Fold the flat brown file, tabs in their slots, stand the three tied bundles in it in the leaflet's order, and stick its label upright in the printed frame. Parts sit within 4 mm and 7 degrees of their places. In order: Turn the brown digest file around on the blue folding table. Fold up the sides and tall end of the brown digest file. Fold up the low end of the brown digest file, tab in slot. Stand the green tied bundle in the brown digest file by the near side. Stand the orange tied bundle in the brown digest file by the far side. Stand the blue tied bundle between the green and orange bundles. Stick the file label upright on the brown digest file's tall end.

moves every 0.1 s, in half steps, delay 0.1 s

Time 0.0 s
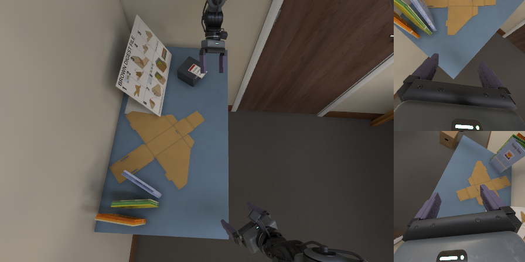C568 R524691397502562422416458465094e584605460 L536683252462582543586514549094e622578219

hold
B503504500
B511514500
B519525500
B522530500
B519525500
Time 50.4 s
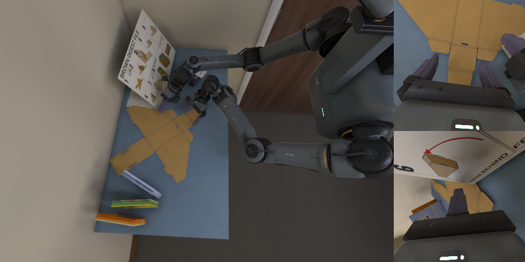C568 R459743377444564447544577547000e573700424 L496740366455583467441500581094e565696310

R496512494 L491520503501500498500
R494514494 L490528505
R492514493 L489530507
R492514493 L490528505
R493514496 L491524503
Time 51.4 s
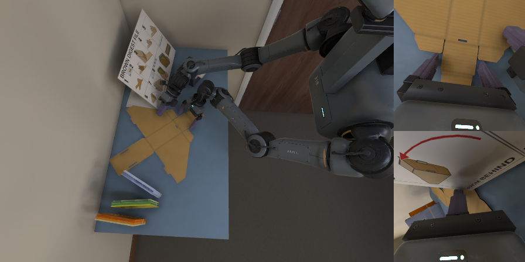C568 R456749375444564447544577547000e569697421 L492751367455583467441500581094e570698317

hold
hold
L500502500500500500482
hold
hold
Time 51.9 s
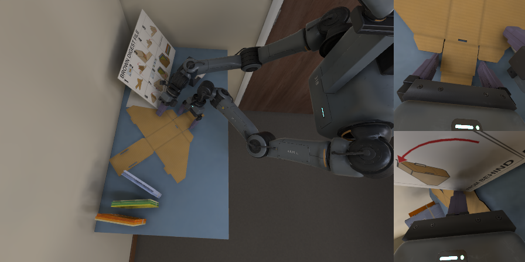C568 R456749375444564447544577547000e569697421 L492751367455583467441500581094e570698317

hold
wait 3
L501502498500500500492
hold
hold
L501504496
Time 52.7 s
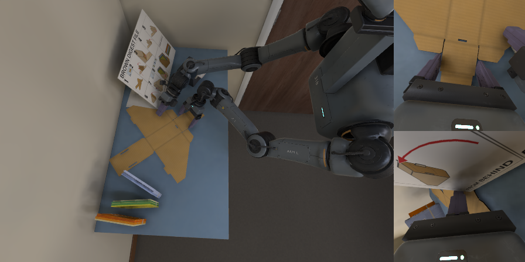C568 R456749375444564447544577547000e569697421 L492751367455583467441500581083e570698317

L504504493
L506506489
L508506488498502499500
L509506486
L511508485
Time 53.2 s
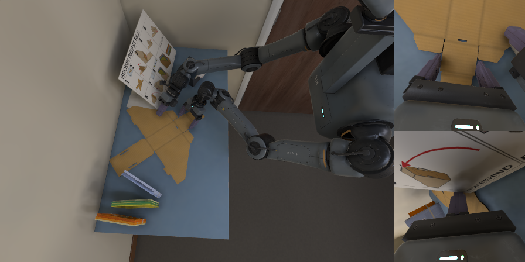C568 R457749374445564447544577547000e570697421 L492751366454583467442500581083e570699314

L512508483501502498500
R497500503502500501500 L514510481
L517510480
R493500508 L517512480499500497500
L519512479
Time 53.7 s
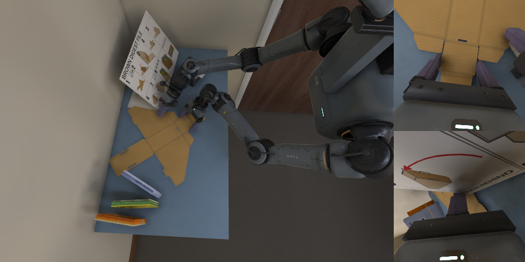C568 R457749373446565446544576548000e570697421 L493751363452582469444499583083e570701309

L522512478
L524512476498498493500
L524512476498500493500
L526512477
L526512477
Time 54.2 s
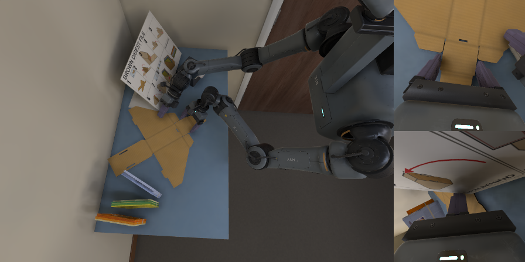C568 R459749372447565446543576548000e570698421 L494751360451582471445497584083e570702305

L526512477
L526512477
hold
L526514479495500490500
hold
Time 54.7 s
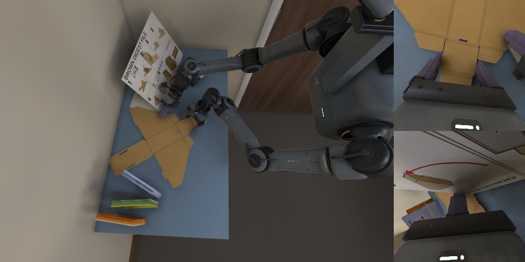C568 R459749371447565445543576548000e571698421 L495751360450582472445496584083e570703303

hold
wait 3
R476502524 L521514481
R477502520501508503500 L519514479493498489500
R476502515502508501500 L516514478
R476502509502508501500 L514512477493498489500
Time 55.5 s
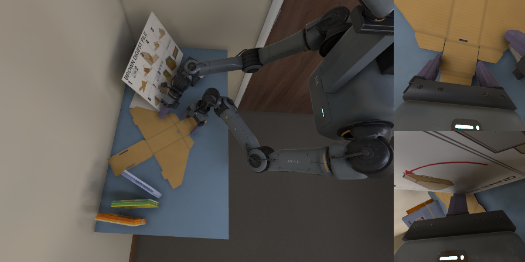C568 R459749371446565446544576547000e571698420 L495751359451582471445497584083e570703303

R478502503 L510512476
R481502500501506503500 L506512475492498491500
R484502499 L504512476492498491500
R485502500502504501500 L502510480
R486504504 L502510482
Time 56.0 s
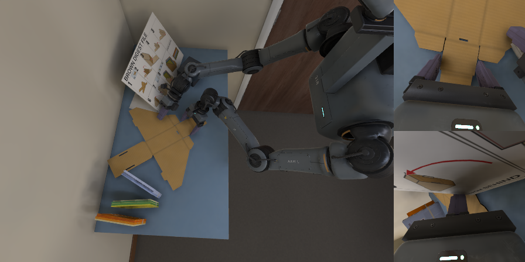C568 R458749369445566449546576547000e571698419 L494751358454583470445500584083e570703303

R485504508
R484504510500504500500 L499510483
R483504513500506500500 L497510482494498498490
R480504517502506501500 L493510481
R479504519502506501500 L492510480
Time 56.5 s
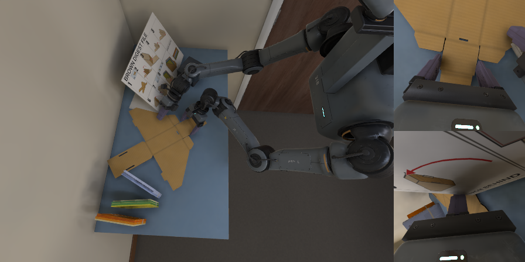C568 R458749369444566450547575546000e570698418 L494751358454583470445500584083e570702304

R478504522502508501500 L488510477
R477506526502508501500 L486510477
R474506527502508501500 L485510476
R474506529 L483510476
R475506532502508501500 L483510474
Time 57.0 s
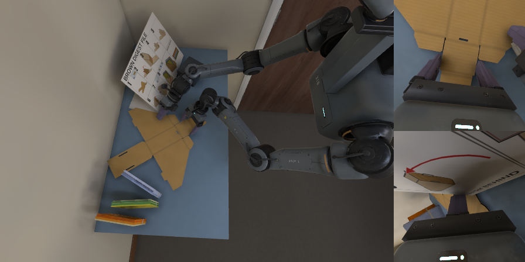C568 R457749370443566452549575545000e570698418 L494751358455584470445500584083e570702305

R475506532 L483510474
L484510472
hold
hold
hold
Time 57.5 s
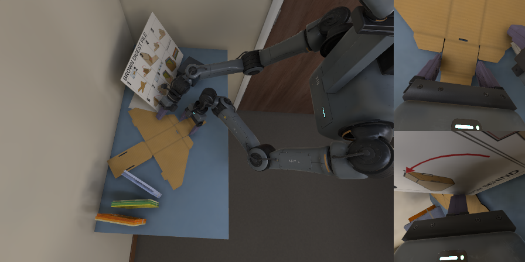C568 R456749370442566453549575545000e571698418 L493751359455584471446500584083e570702305

hold
hold
R479506531 L486512466
L487512462
L488512458492498499500
R481506534 L487514456
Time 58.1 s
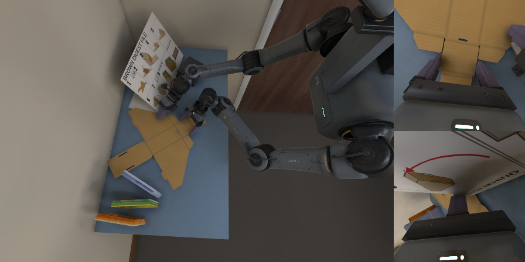C568 R456749370442566452549575545000e571698418 L493751359455584471446500584083e570703304

L488514452
R483508534 L489514448
R482508536 L490516446
L490516446
L490518446486492498500
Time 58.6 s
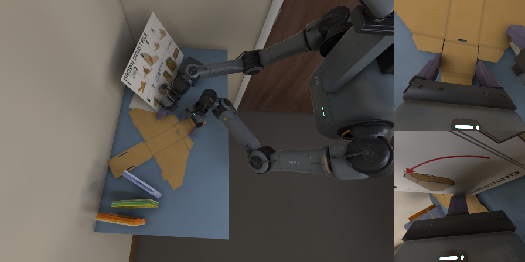C568 R457749369442566452548575545000e571699418 L493751358454585473448498585083e571704302

R481508540 L491518444
R481508540503508499500 L489518442
L489518442
L489518442
hold
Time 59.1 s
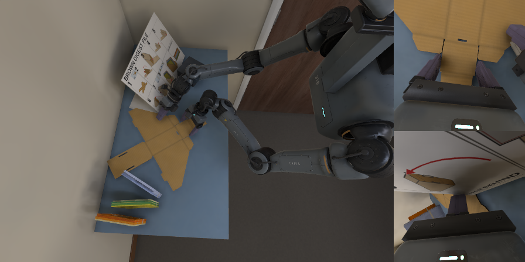C568 R457749369442566451548575545000e571699418 L494751357454585474449499586083e571704301

hold
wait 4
L491518444
L491518444486492498500
L493520443
L494520446486494498500
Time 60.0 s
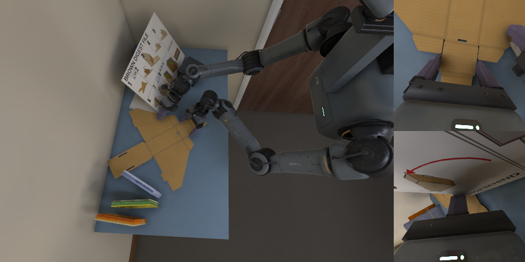C568 R457749369443566451548575545000e571699418 L494751357454585474449499586083e571704301

R477508545 L494520446
L496520446486494498500
L497520444
L499520445486494498500
L501522446
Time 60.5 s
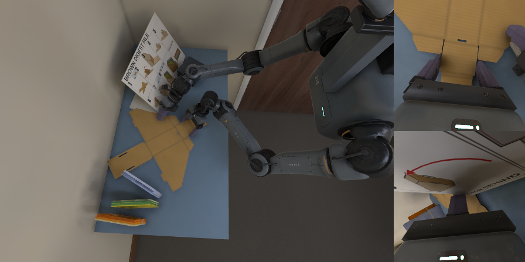C568 R457749369443566451548575545000e571699418 L494751356452584474450498586083e571705299

L501522446485496495500
L503522446
L505522445
hold
hold
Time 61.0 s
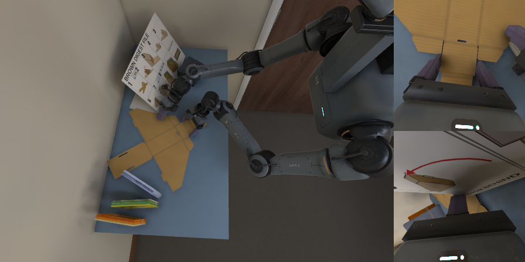C568 R457749369443566451548575545000e572699418 L494751356451583475451497587083e571705299

hold
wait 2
L502522448
R476508547502510501500 L501522450
L499522449
R478508548504512499500 L499520451487496494500
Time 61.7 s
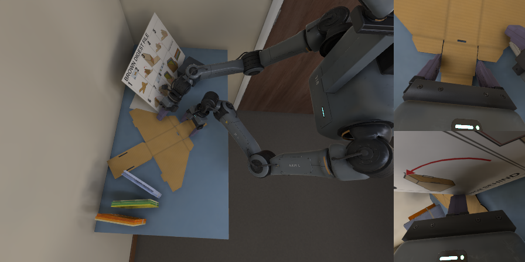C568 R457749369442566452549575544000e572699418 L494751356451584475451498587083e571705299

L496520453
R478508548502510501500 L494518454
R480508548502510501500 L493518456
L491518457
R480510548503512499500
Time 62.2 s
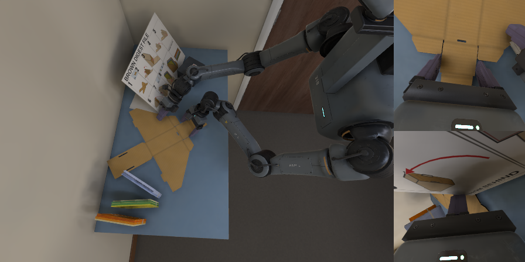C568 R457749369441566453550575543000e572700418 L494751356453584474451499587083e571705300

R482510549 L488516458
L488516460
R484510550504510499500 L485514462
R484510550504512499500 L483514463
hold
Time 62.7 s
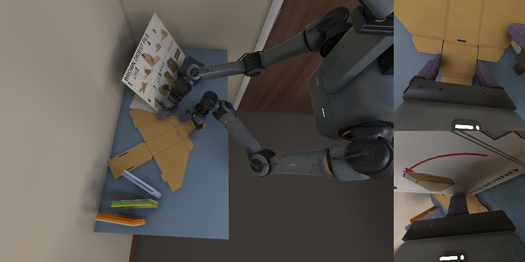C568 R457749369440566455551575542000e573701418 L494751356453585474451500587083e571705300

R486510550503510499500 L480512464
L479512466
R486510550504510499500
hold
hold
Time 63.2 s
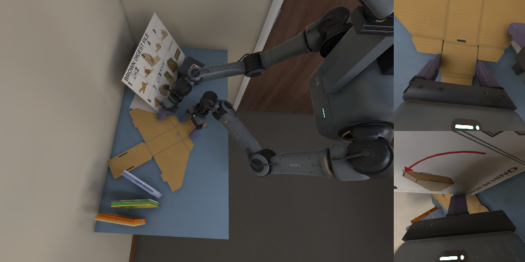C568 R457749369439566455551575541000e573701418 L494751356454585474452500587083e571705301

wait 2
L480512464
R486510550503506499500 L483512463e493494496
R485510548 L485514462
R482510549504504499500 L490516459
L493516456
R480510548503504497500 L498518455
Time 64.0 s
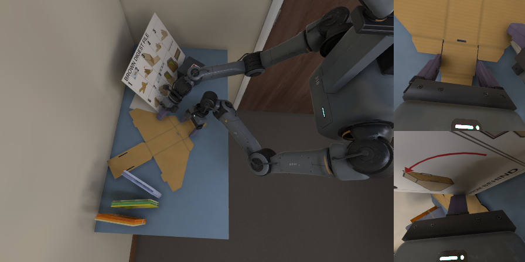C568 R457749369440565454549576543000e573701418 L494751356453584474452500588083e571705300

L500518454
R478510548504506499500 L501520452
hold
R478510548503510499500 L498520453
R480510548503512499500 L494518454
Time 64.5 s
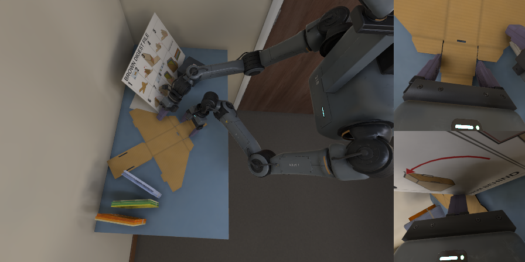C568 R457749369442566452549575544000e572700418 L494751356451584475452498588083e571705300

R482510549504512499500 L491518457
R482510549504514499500 L486516458
R484510550503514499500 L482514458
L481512460
R487510548503510499500 L479512460
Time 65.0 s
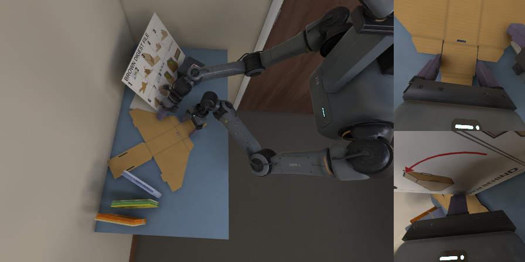C568 R457749369440566455551575541000e573701418 L494751356453585474452500588083e571705301

hold
hold
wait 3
R486510550504508499500 L481512460
R486510550504506499500 L484512459
R485510548 L486514458489496501500
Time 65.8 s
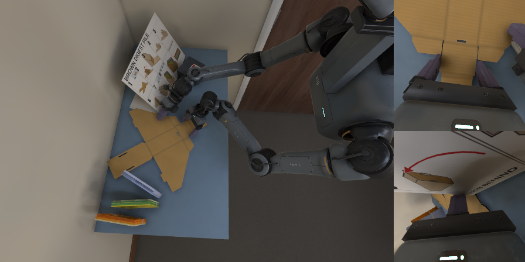C568 R457749369439565455551576541000e573701418 L494751356454585474452500588083e571705301

R482510549504504499500 L491514457489498501500
L493516456
R480510548503504499500 L498518455
L499518456488498498500
hold
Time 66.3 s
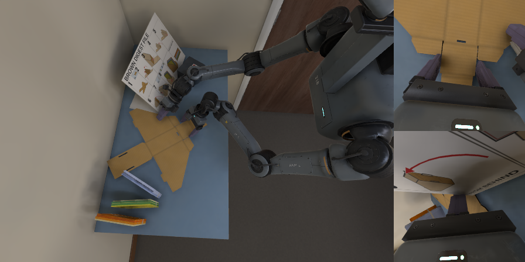C568 R457749369441565452549576543000e573700418 L494751356452584475453499588083e571705299

hold
L498518455
R480510548504510499500 L495518456489496496500
R482510549504512499500 L490516459
R482510549503514499500 L488516460489494496500
R484510550503514499500 L483514461
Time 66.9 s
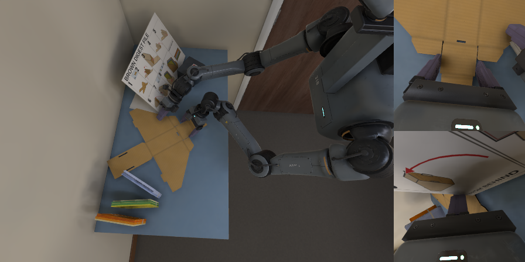C568 R457749369440565454550576542000e573701418 L494751356452584475453499588083e571705300

L481512460490492499500
hold
hold
L483512461
R485510548505506497500 L488514460
R483510547505504497500 L490514459489496501500
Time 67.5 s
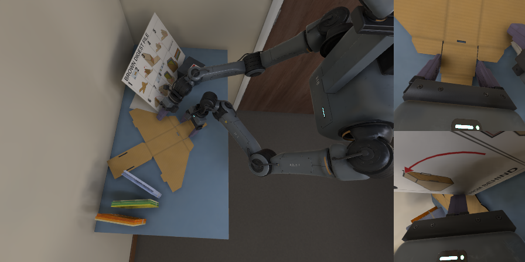C568 R457749369439565455551576541000e573701418 L494751356453585475452500588083e571705300

R483510547503504499500 L495516456
R480510548503504499500 L498518455490498499500
R480510548504504499500 L499518456488498498500
R478510548 L501520456
L499518456
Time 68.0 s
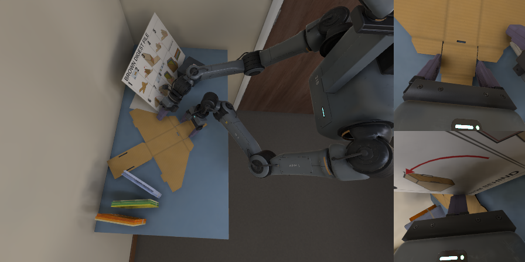C568 R457749369441566452549575544000e572700418 L494751355451584475453499588083e571705299

R478510548503510499500
R480510548503512499500 L494518458
L492516460489494496500
R482510549504512499500 L488516460
R484510550504514499500 L483514461
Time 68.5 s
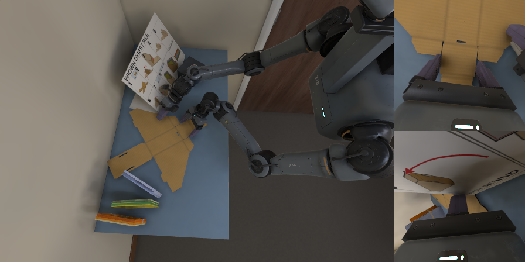C568 R457749369441566454550575543000e573700418 L494751355452584475453500588083e571705300

L483512461490492499500
R487510548503510499500 L481512462
L483512461
R485510548 L485512462489494501500
R485510548504506499500 L488514460
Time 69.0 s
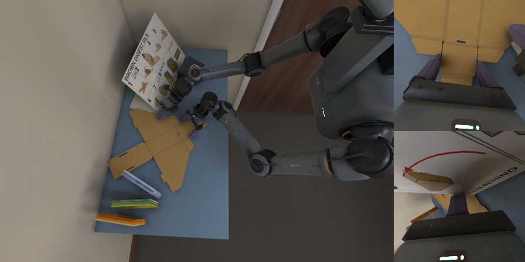C568 R457749369439566455551576541000e573701418 L493751355453585475452500588083e571705300

R483510547504504499500 L492514460489496501500
R483510547503502499500 L494516458
R480510548503502499500 L499518458490498499500
R478510548 L499518456
R478510548 L501518456489498496500
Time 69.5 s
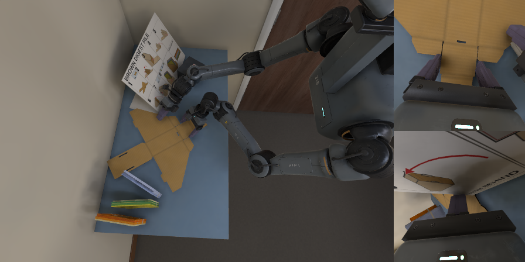C568 R457749369441565452549576543000e572700418 L494751355451584475453499588083e571705299

hold
L499518458
R480510548504510499500 L494518458
R480510548504512499500e502502507 L492516460489496496500
R482510549503514499500 L488516460489494496500
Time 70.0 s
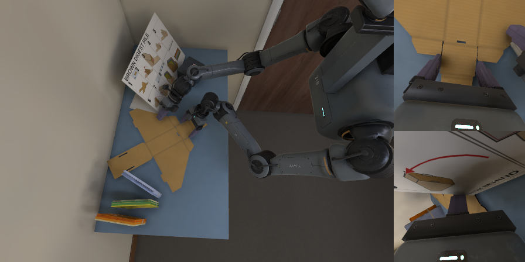C568 R457749369440566454550575543000e573701418 L493751355452584475453499588083e571705299

R484510550503514499500 L485514462
L483512463
R487510548503510499500 L481512462489492501500
hold
hold
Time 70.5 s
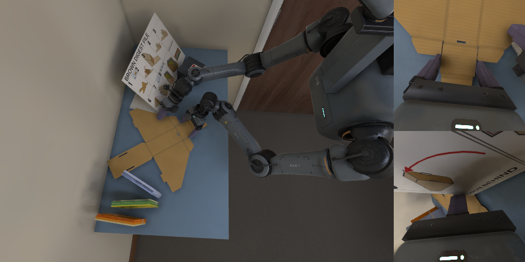C568 R457749369439565455551576541000e574702417 L493751355453585474452500588083e571705300

hold
hold
hold
L483512463489494501500
hold
hold
hold
hold
hold
hold
hold
hold
hold
hold
hold
hold
hold
L482512465
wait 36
R486510544
R487510542 L483512467
hold
R488510538 L484510470
R486510537
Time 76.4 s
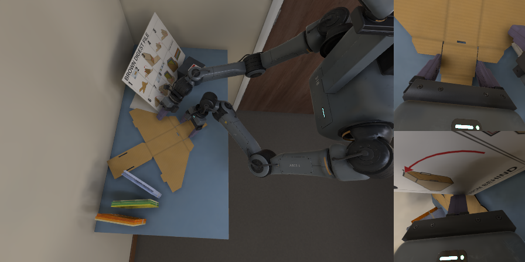C568 R457749369439565456551576541000e574702417 L493751355453584474452500588083e571705300

R486508536 L486510472
hold
hold
hold
hold
hold
hold
hold
hold
hold
hold
hold
hold
hold
hold
hold
hold
R487508534
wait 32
R486508536 L484510470
R488510538
R487510540 L483512467
R488510543 L482512465
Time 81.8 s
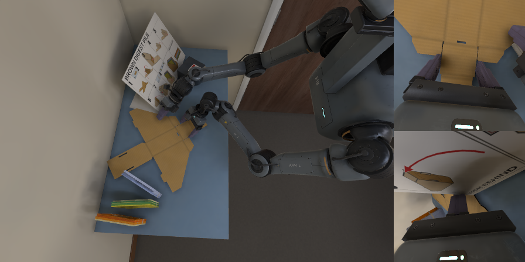C568 R457749370439565456551576541000e574702417 L493751355453585474452500588083e571705300

R488510544 L483512463
R489510547 L481512462
hold
hold
hold
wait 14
